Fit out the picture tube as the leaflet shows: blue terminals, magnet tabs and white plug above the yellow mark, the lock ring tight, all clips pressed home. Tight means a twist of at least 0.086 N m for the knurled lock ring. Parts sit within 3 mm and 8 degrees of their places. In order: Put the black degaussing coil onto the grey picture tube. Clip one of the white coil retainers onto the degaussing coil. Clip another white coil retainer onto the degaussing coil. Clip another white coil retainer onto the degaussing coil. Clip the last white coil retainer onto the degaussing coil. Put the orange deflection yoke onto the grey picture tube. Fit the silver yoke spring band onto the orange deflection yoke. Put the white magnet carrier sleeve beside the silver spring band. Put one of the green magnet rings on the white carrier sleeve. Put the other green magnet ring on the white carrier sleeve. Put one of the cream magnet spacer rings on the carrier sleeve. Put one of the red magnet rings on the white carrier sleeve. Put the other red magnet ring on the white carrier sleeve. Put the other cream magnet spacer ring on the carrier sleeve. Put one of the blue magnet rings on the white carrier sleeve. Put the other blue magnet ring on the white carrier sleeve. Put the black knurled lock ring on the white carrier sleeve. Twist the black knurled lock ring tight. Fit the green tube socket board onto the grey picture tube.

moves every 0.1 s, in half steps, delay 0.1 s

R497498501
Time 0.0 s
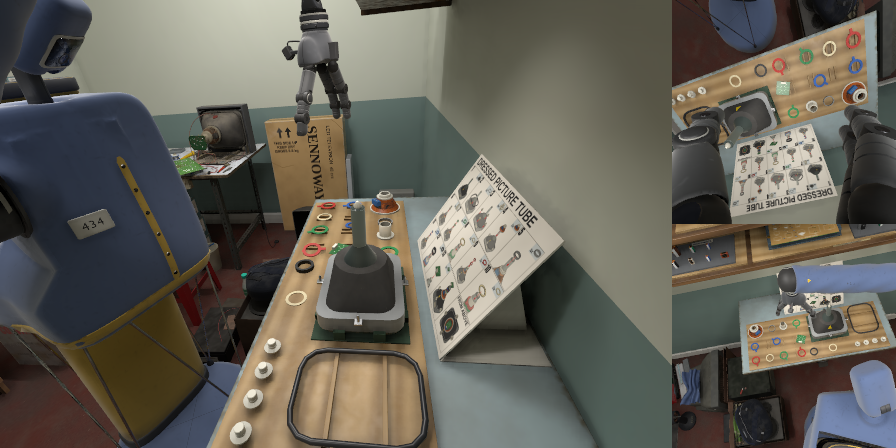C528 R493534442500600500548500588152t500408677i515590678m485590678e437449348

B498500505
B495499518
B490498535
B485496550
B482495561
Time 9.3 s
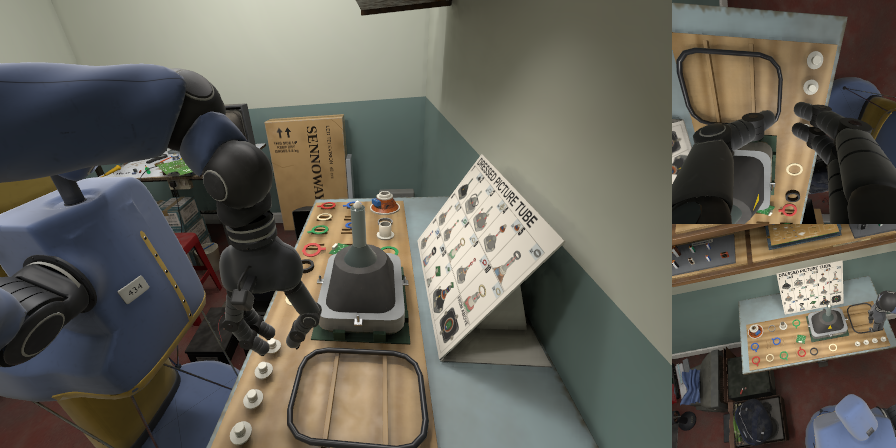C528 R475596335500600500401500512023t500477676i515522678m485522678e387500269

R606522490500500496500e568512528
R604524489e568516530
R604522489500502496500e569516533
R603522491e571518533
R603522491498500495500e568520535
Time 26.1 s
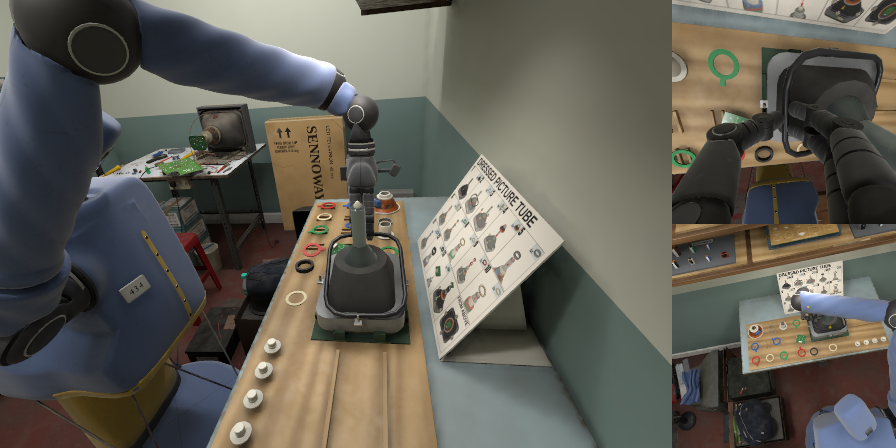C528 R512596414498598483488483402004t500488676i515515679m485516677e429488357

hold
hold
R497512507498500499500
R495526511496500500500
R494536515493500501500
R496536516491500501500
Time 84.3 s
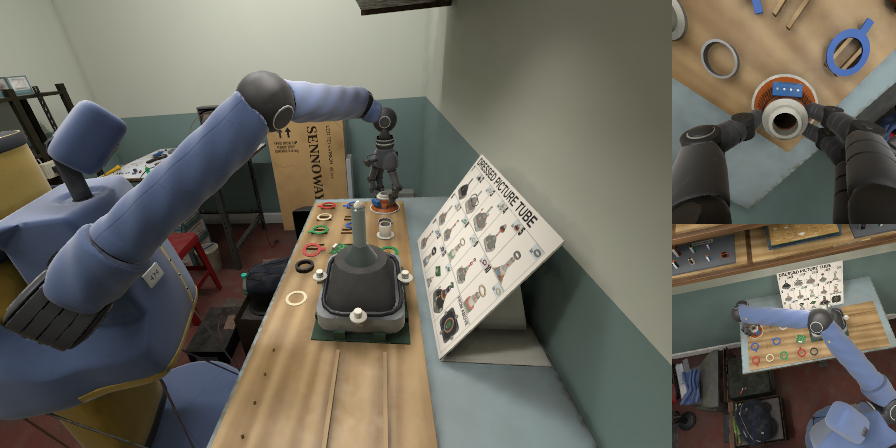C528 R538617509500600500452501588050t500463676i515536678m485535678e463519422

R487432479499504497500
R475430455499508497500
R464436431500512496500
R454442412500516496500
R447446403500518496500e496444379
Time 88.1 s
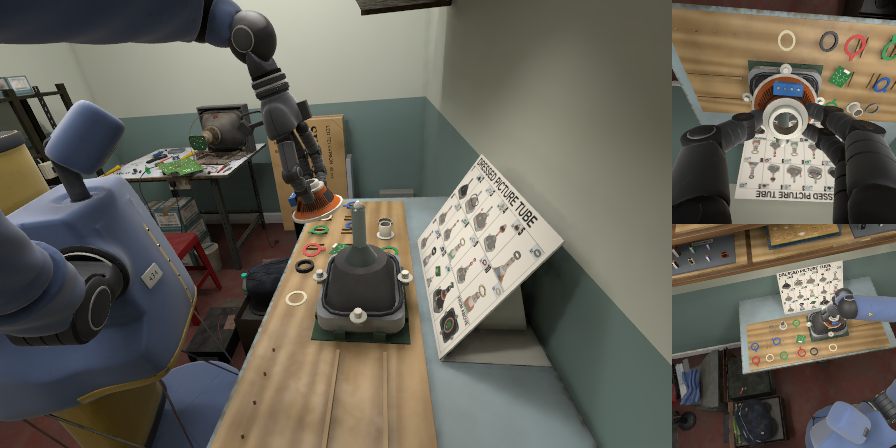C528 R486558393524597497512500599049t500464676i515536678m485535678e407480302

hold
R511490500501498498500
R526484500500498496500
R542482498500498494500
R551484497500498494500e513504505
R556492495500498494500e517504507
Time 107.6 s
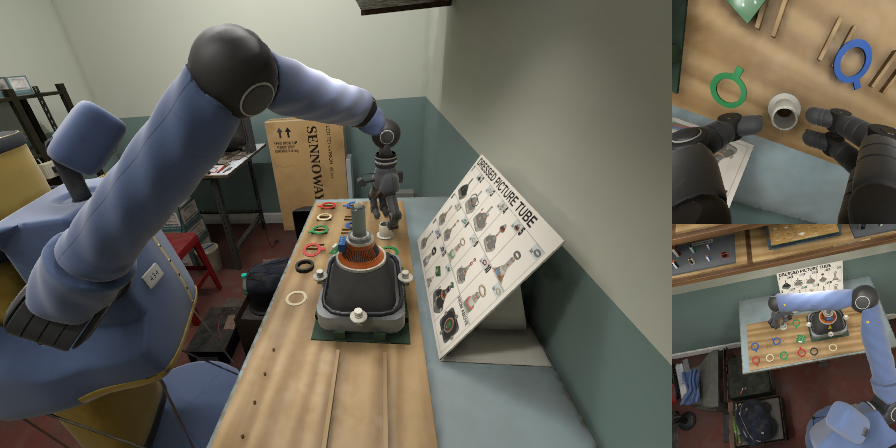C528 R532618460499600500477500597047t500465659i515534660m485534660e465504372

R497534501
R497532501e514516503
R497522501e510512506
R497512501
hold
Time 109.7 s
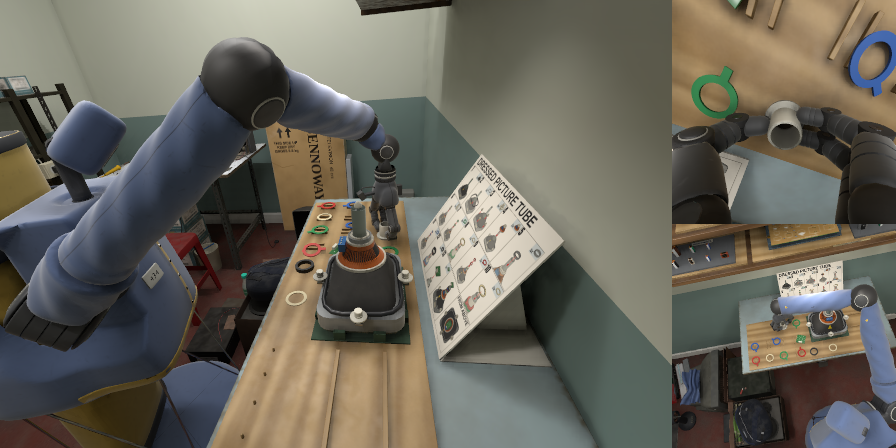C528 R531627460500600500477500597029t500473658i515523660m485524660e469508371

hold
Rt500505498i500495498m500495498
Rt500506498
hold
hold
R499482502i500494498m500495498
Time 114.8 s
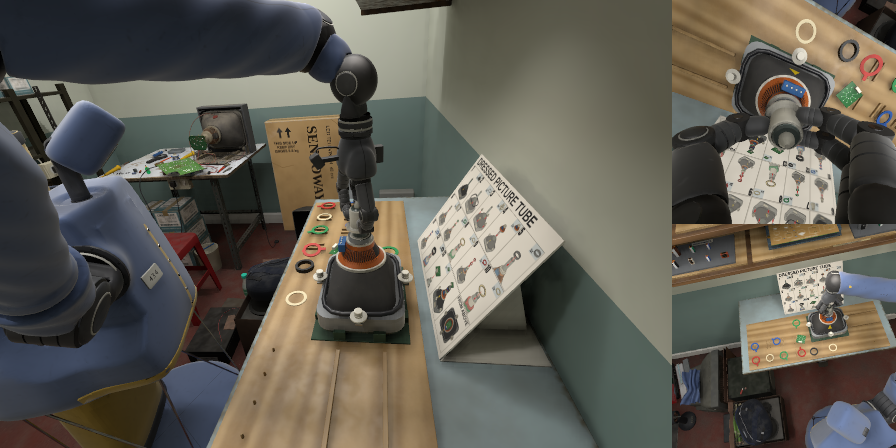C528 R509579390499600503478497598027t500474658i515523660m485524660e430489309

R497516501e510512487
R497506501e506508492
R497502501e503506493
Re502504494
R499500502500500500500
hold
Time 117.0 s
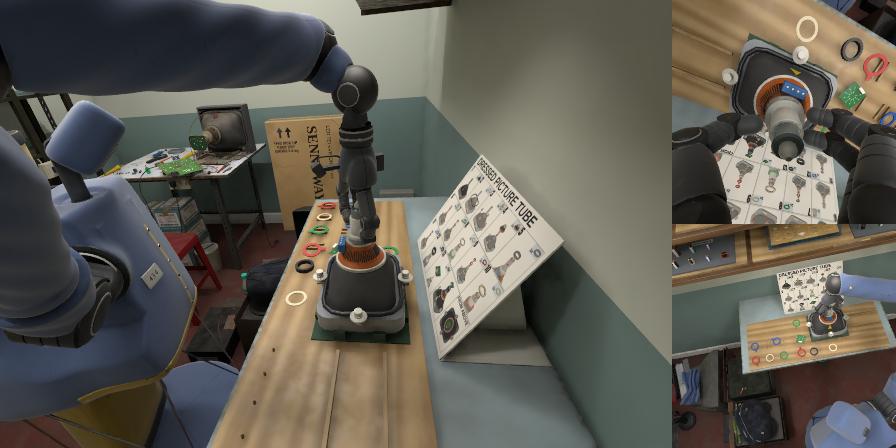C528 R509581390499600503478496598050t500463660i515536662m485535661e432491307

R457482493e474496479
R445490497e472498473
R442496509e481502477
R452508537e503502497
R466520566499502502500e524502521
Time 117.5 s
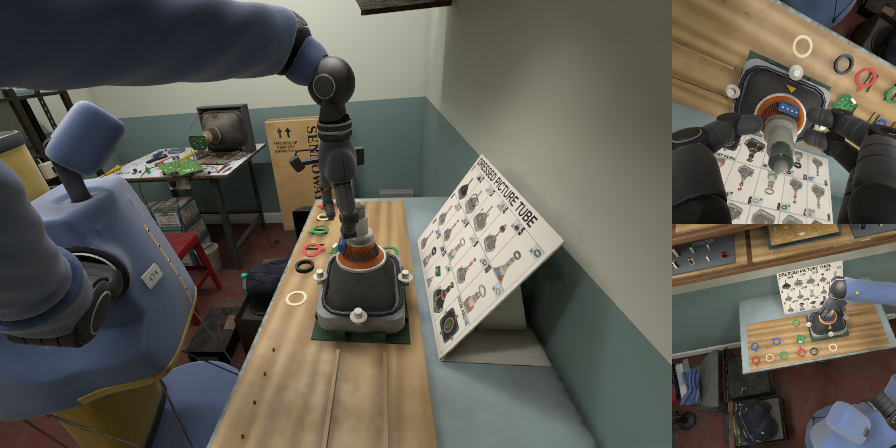C528 R499578390499600503478496598050t500463660i515535661m485535661e426490302

R475530591499504502500e541502543
R476536605498504499500e547504554
R474538610500504500500e553506561
R475538613500504500500e553508565
R475538613e553508571
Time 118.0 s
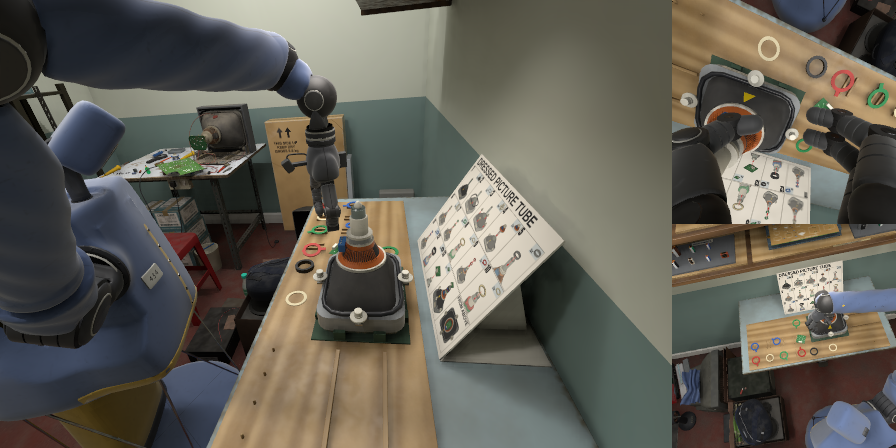C528 R492586413499600501481498598050t500463660i515535661m485535661e435489315

R474540615500504500500e553510576
R475538613e552512580
R477540614503504499500e547514584
R477540614503504499500e544516587
R476540611501504498500e543518591
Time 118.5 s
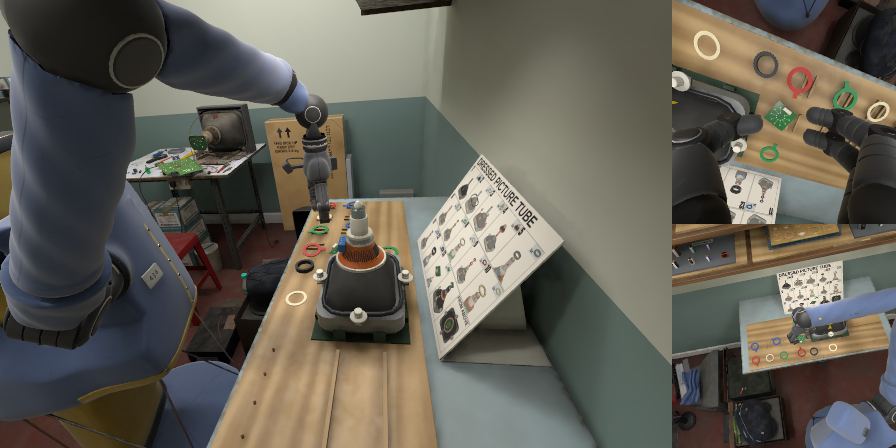C528 R486597442499600500485500599050t500463660i515535661m485535661e447490338

R476542605e541522588
R479546597502502501500e537524582
R484552580502504501500
R487558564
R491550542
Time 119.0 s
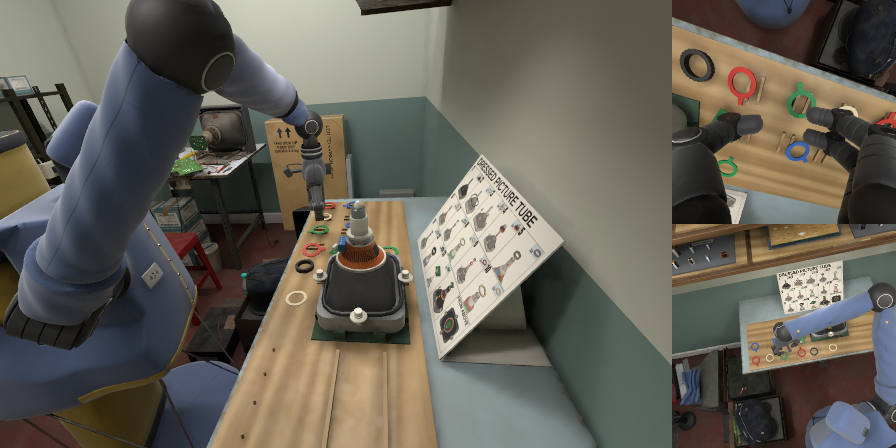C528 R481610468499600499488501599050t500463660i515535661m485535661e456494363

R494538519501500498500
R498520504
R497508501
hold
hold
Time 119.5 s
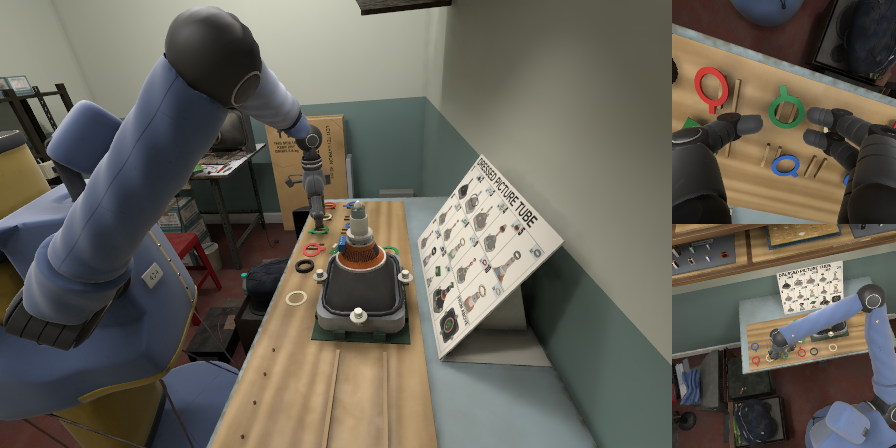C528 R480619473500600500488500599050t500463660i515535661m485535661e461499368

hold
R498508504
R498520506500502500500
R496530505e513514505
R497530503
R497522501
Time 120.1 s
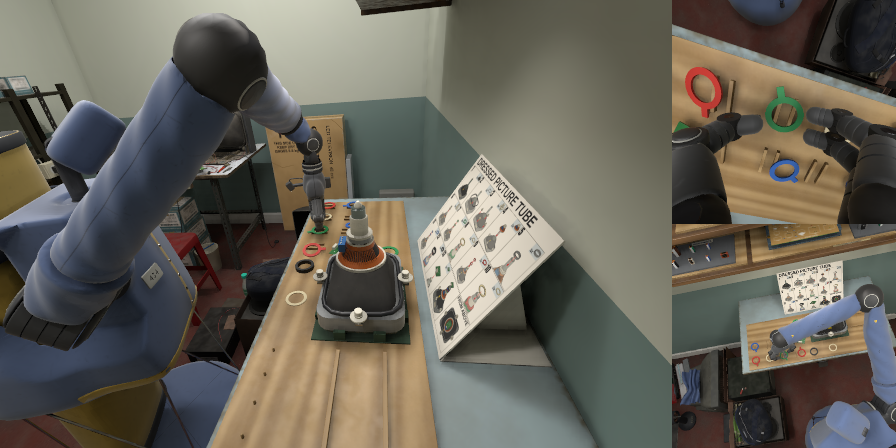C528 R480623474500600500489500599050t500463660i515535661m485535661e463501369

R497514501
R497506501
hold
hold
Rt500504499i500496499m500496499
Rt500505499i500495499m500495499
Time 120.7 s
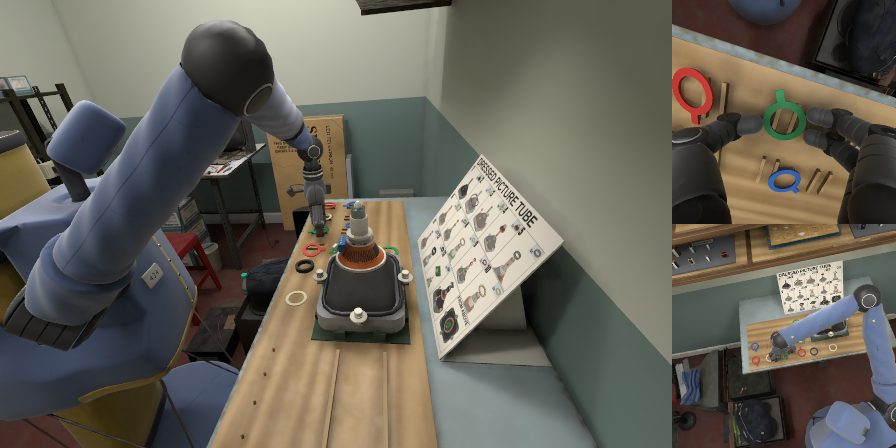C528 R479626474500600500489500599050t500463660i515535661m485535661e465503370

Rt500504499
Rt500498499i500494499m500499499
Rt500499500i500498499m500498499
Rt500502499i500497498m500496498
Rt500506498i500496498m500495498
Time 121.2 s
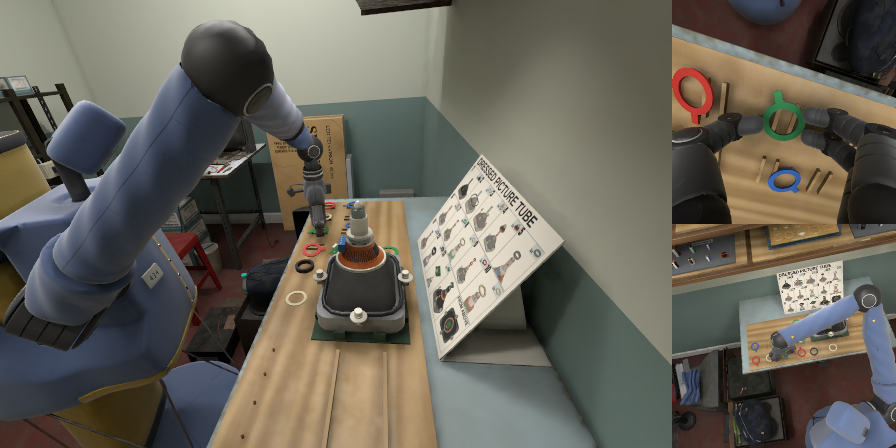C528 R479626474500600500489500599044t500464659i515530660m485532660e464503370

Rm500494498
hold
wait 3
R497482501
R498464499
R498444495501502498500t500505498i500495499m500495499
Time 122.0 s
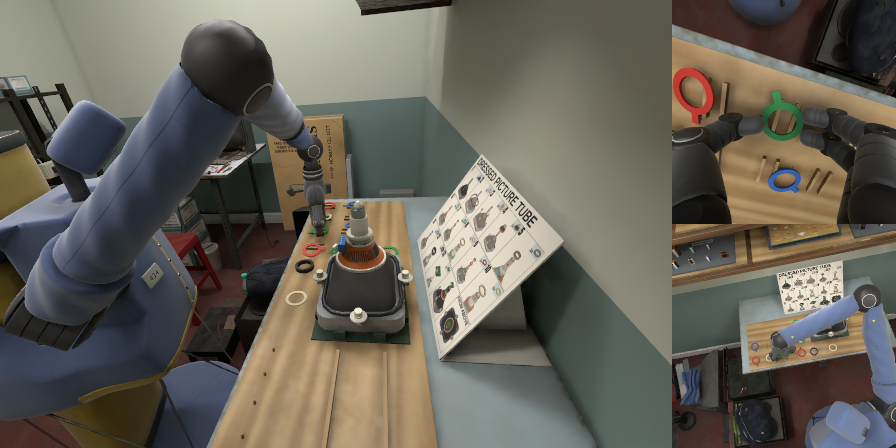C528 R479625474500600500489500599038t500468658i515528659m485529659e464502370

R500436485501504498500t500504499m500496500e471470477
R504442476499506497500t500503502i500497502m500497502
R503468482t500502502i500497502m500497502
R500492494t500503501i500497501m500497501
Rt500504500i500495500m500495500
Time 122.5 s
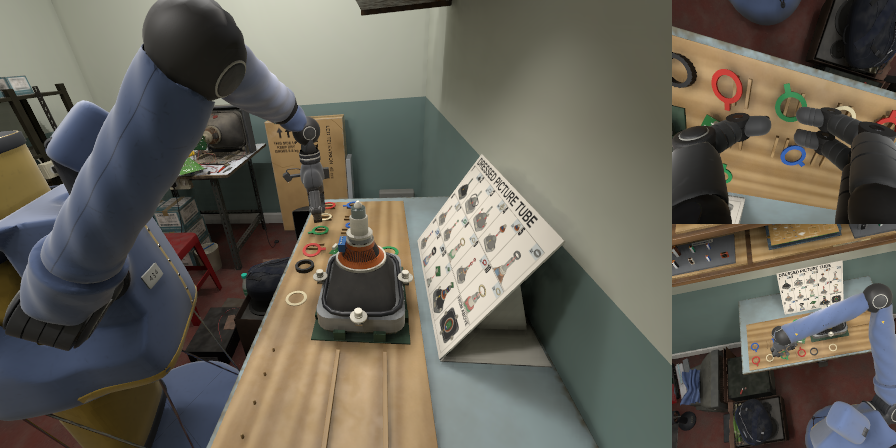C528 R480612470502600500492500600027t500473658i515523660m485523660e458496364

Rt500504500i500495500m500495500
Rt500504500i500495500m500495500
Rt500504500i500495500m500495500
Rt500504500i500495500m500495500
Rt500504500i500495500m500495500
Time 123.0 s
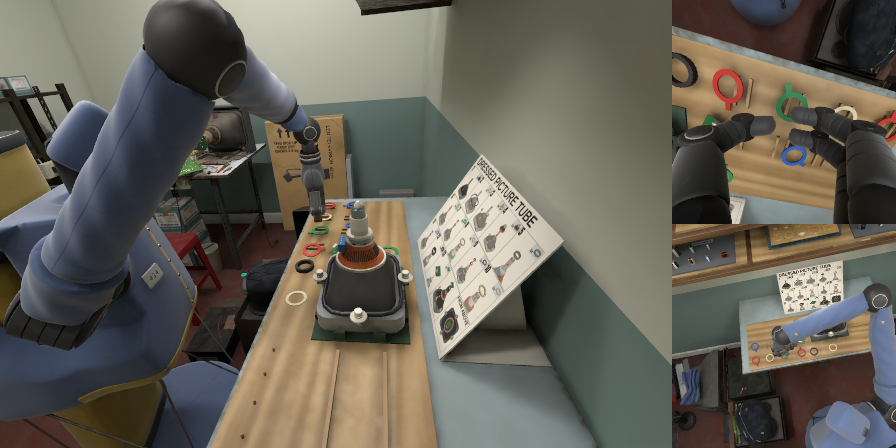C528 R480613470501600500492500600014t500479659i515516660m485516660e458496364

Rt500504500i500495500m500495500
Rt500504500i500495500m500495500
Rt500505500i500495500m500495500
Rt500500499i500503500m500503500
R498502506500508500500t500490500i500514500m500514500
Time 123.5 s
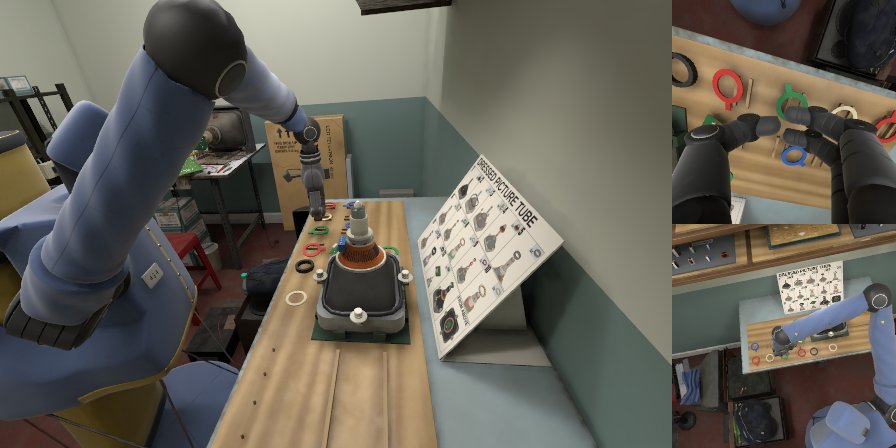C528 R480613470501600500492500600001t500485659i515508660m485509660e458496364

R495506511500518500500t500481500i500522500m500519500
R496516516501522503500t500480503i500521502m500521502
R496522516501520503500t500487502i500515502m500516502
R495522511499514502500t500494501i500508501
R497514507m500504500
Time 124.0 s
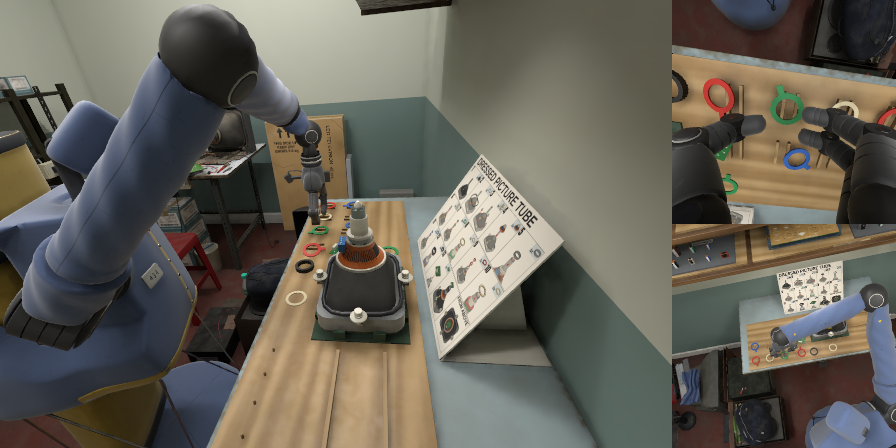C528 R480616472500600500506500600044t500465661i515532661m485531661e461499366

R497506503501502498500
hold
hold
hold
hold
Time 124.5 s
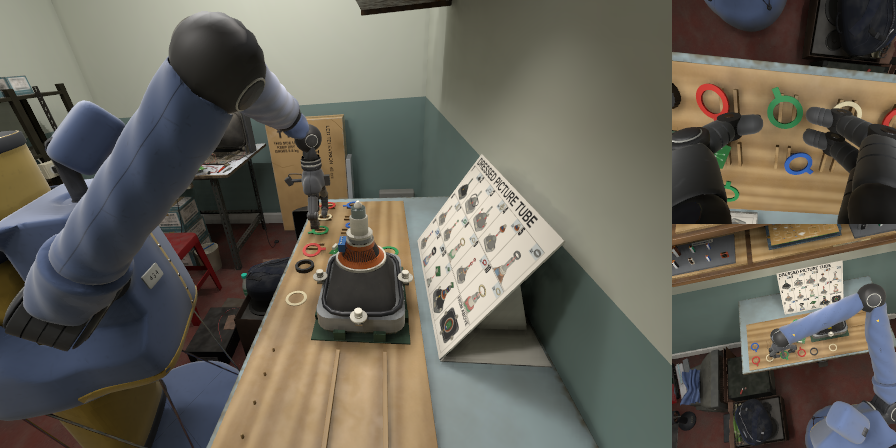C528 R480618473500600500509500600050t500463660i515535662m485535661e463501367

hold
hold
R498498499
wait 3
R497510501
R500522500e511512505
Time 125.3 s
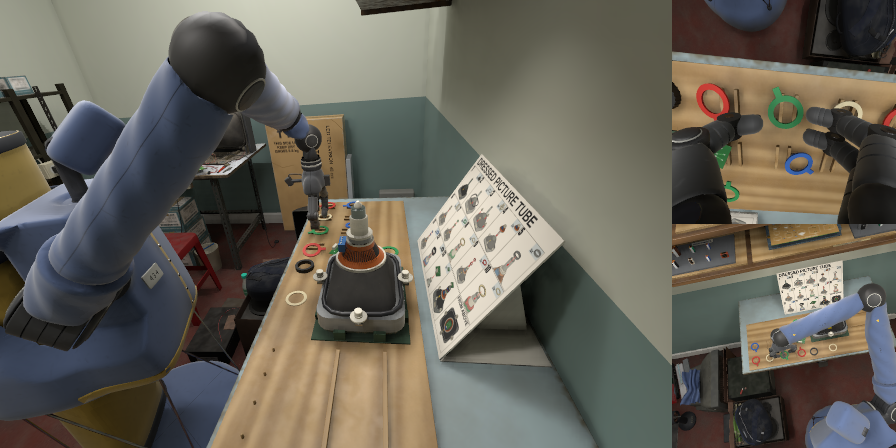C528 R480619473500600500509500600050t500463660i515535662m485535661e463501367

R500530500e513514505
R497530501e513516505
R497524501500500500500
R498514499
hold
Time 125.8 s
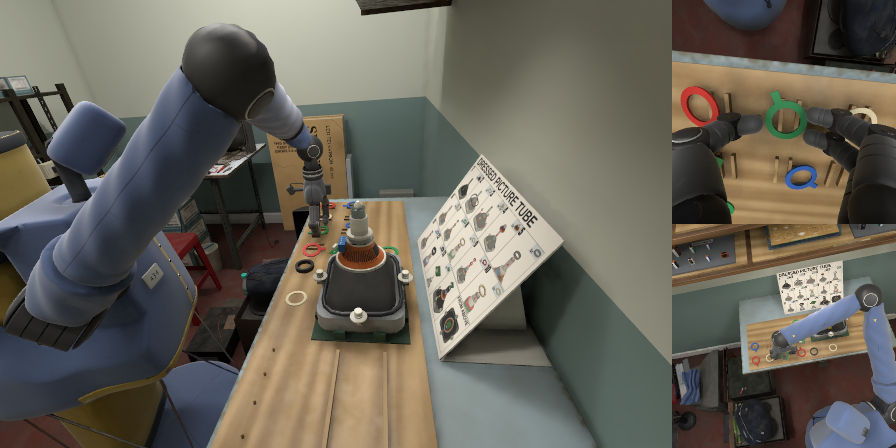C528 R480626473500600500509500600050t500463660i515535662m485535661e465504368

hold
R499498502
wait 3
Rt500505498i500495498m500495498
hold
Ri500496499m500496499
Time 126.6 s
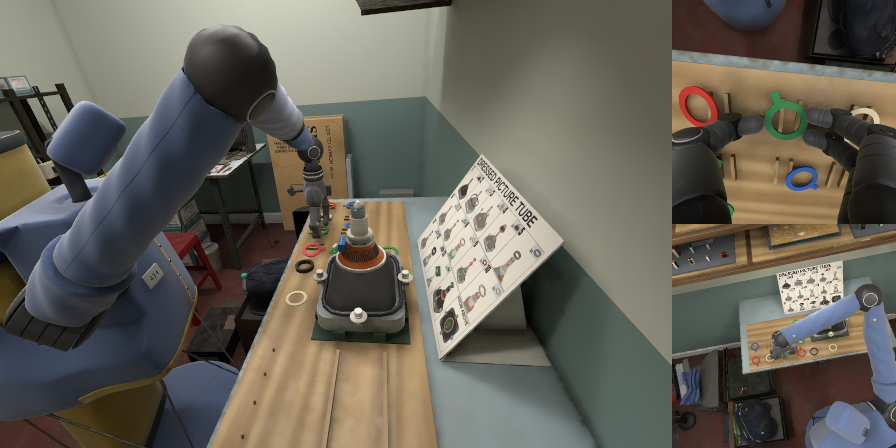C528 R480626472500600500509500600045t500466659i515533661m485533660e466504368

Rt500499500i500499500m500499500
Rt500501499i500497499m500497499
R497498503t500504498i500495498m500495498
Rt500505498i500495498
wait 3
R499482502
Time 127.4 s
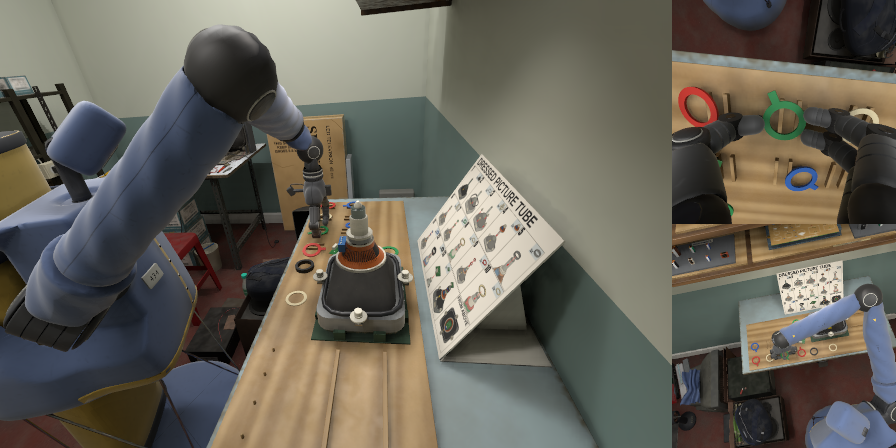C528 R480626473500600500509500600045t500465659i515532660m485532660e466504368

R498464499
R498446495
R500436485498502499500e472470480
R504428463499506497500e464464461
R510426439500512496500e462464439
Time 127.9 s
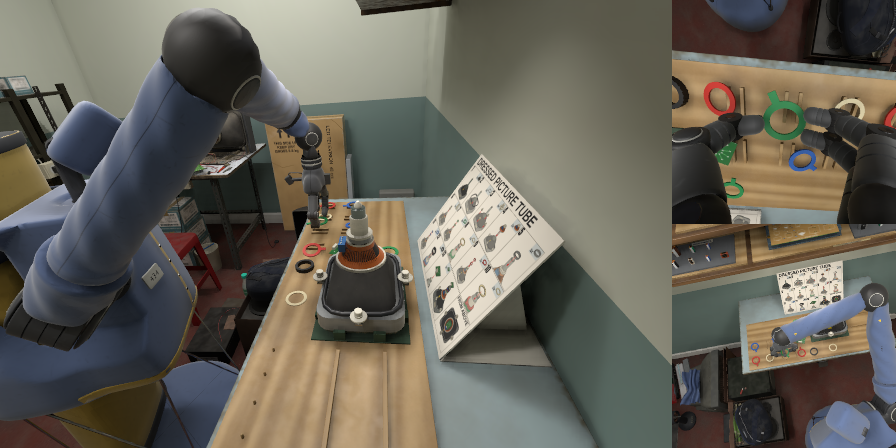C528 R480615470501600500510500599045t500465659i515532660m485532660e462500365

R514428419499514493500e463468422
R515430411499516493500e458470418
R517430407499516493500e454474416
R517430405499518493500e452476417
R517430405498518490500e450478421
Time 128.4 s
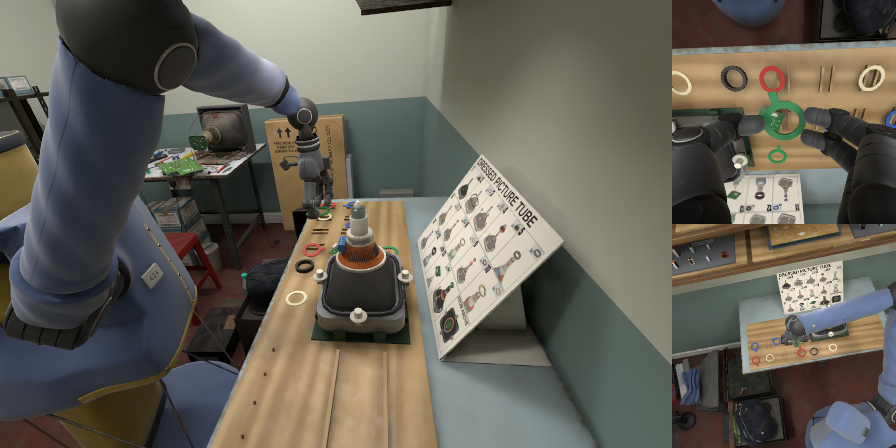C528 R485597448507600500523498597045t500465659i515532660m485532660e450491344

R515430407498516490500e449480425
R515430407499516493500e445484428
R517430405499518493500e445486430
R518430404499518491500e445488434
R517432405499516491500e446490437
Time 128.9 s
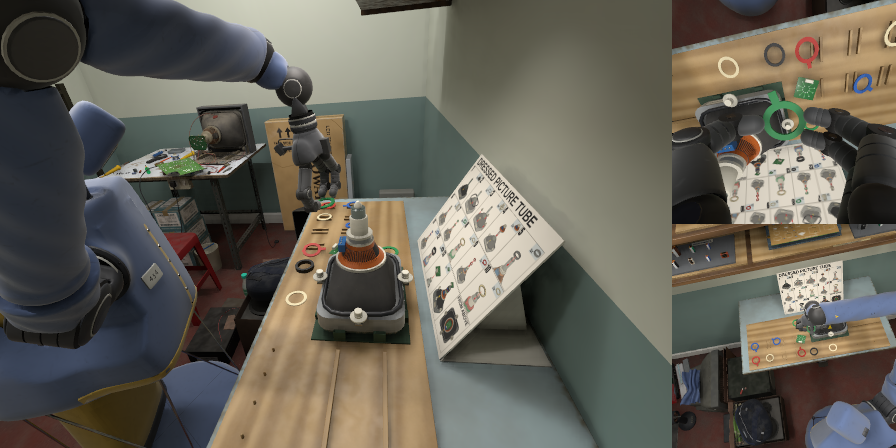C528 R489579422514599500538495592045t500465659i515532660m485532660e436487323

R518434408499516491500e448494442
R524438410499516493500e448492453
R535448419498514495500e442480474
R548462431498510495500e453482487
R555478449e484496496
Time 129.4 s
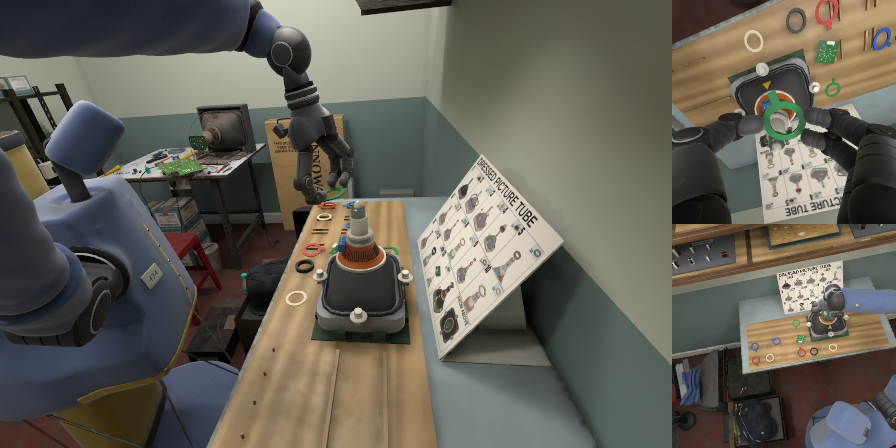C528 R497564398519598499549492587045t500465659i515532660m485532660e421484308

R558494463498502499500e513506501
R549510477499502508500e527508509
R529520488500500515500e532508517
R512528496502500522500e525502528
R504532500501500524500e518494535
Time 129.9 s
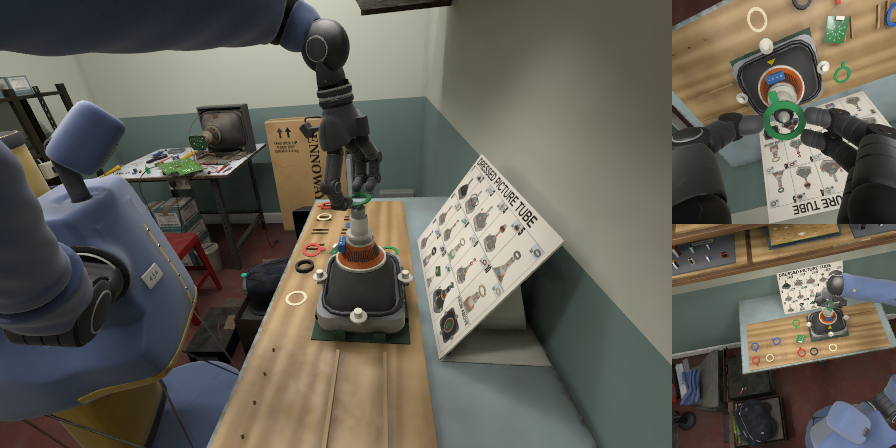C528 R508565390512599499551495586045t500465659i515532660m485532660e423484309

R501526503501500518500e515496526
R499518502501500509500
R498508499
hold
R497498503500500500500
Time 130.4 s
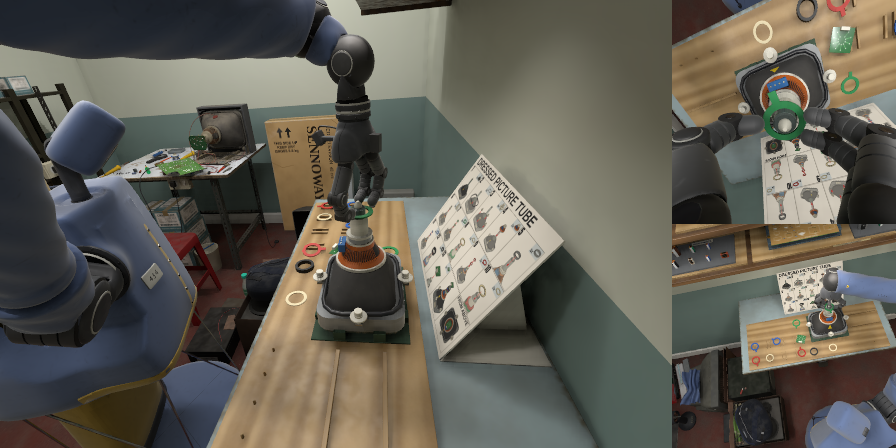C528 R509571390500600500551500586045t500465659i515532660m485532660e426484314

hold
hold
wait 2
R497502503500502500500
R497508503499504502500
R498512504
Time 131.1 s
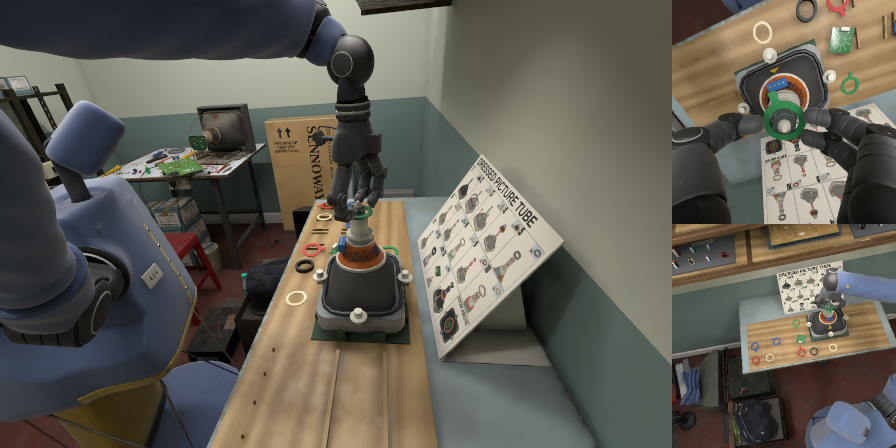C528 R509572390500600500552500586045t500465659i515532660m485532660e426484314

R498512504
R497516501
R497522501
R497528501
R497528501e511512489
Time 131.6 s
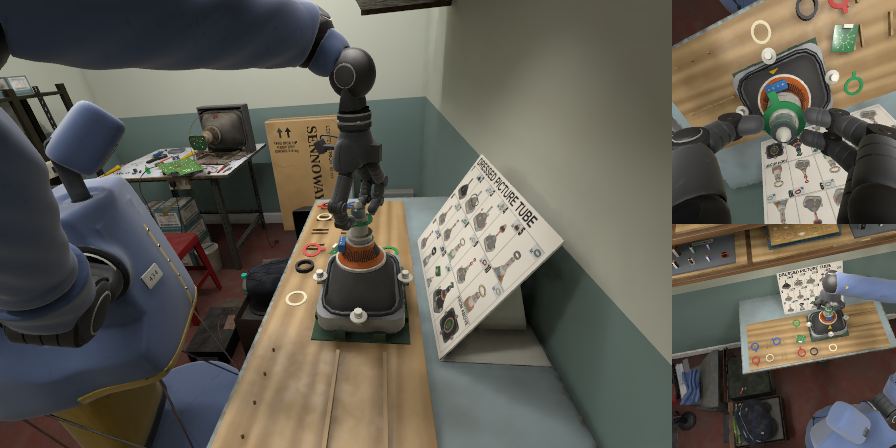C528 R509576391499600499553501585045t500465659i515532660m485532660e429486313

R497522501
R497514501
R497506501
hold
hold
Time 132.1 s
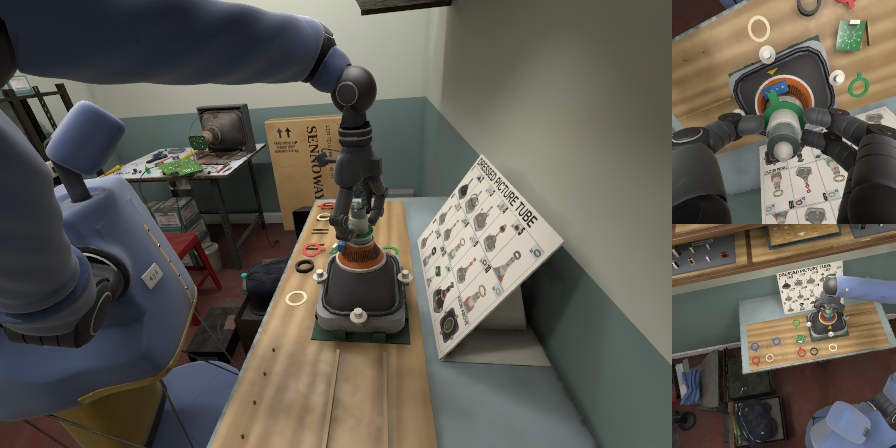C528 R509582390499600499553501585045t500465659i515532660m485532660e431488311

hold
Rt500506497
Rt500503499i500498500m500498500
R498496504t500500501i500499500m500499500
R498494504t500499502i500502500m500502500
Rt500498503i500503500m500503500
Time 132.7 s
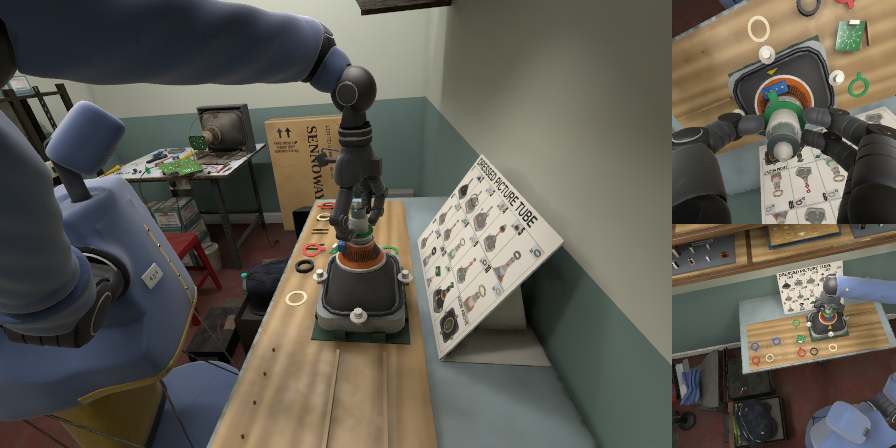C528 R509582391499600500553501585045t500464660i515532660m485532660e431488311

Rt500498503i500504502m500504502
R497498501t500499500i500503503m500503503
hold
R497490503t500501498i500500499m500500499
R494478504i500499499m500499499
R485474509t500500499
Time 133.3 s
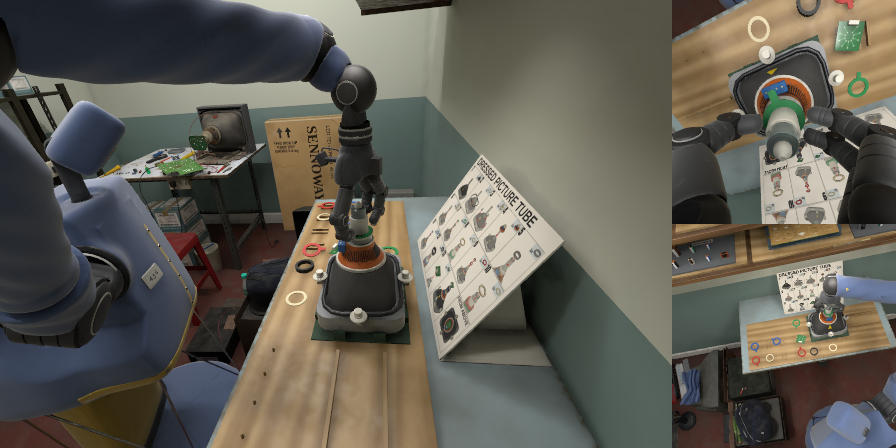C528 R509581391499600500553501585051t500463661i515536663m485536663e431488311

R468480519
R456488534498502499500
R451492551498506499500e497494512
R462502571500512500500e513496527
R481512587500518500500e534502542
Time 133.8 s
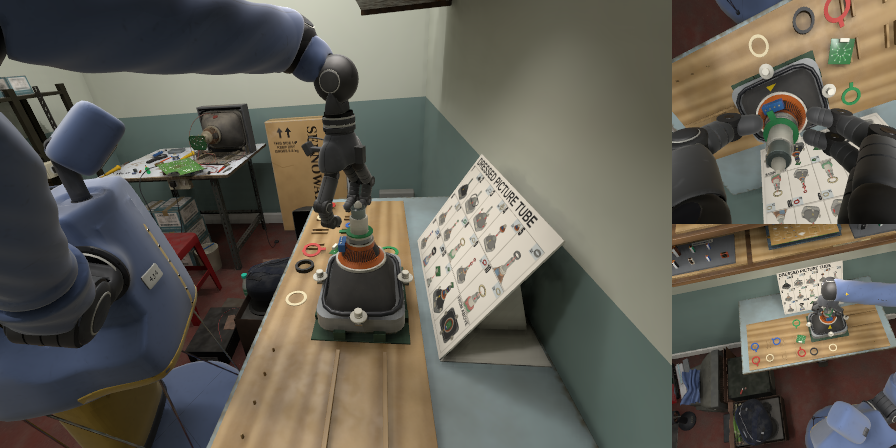C528 R501577397500600499554501584050t500463660i515535662m485535662e428486313

R509526594500524500500e555512555
R531542593502528501500e570522561
R549556585502530501500e576534562
R563566573503532499500e580542559
R572574562503532499500e579548554
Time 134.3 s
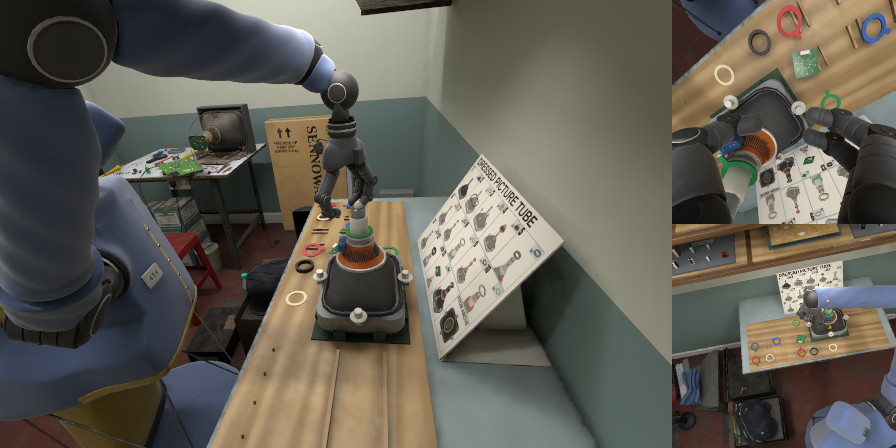C528 R505586420499600499571502570050t500463660i515535662m485535662e442488330

R574574552503530499500
R572576545502528496500
R566576540502524496500
R555574534502520496500e557552534
R543572526502516496500e548548526
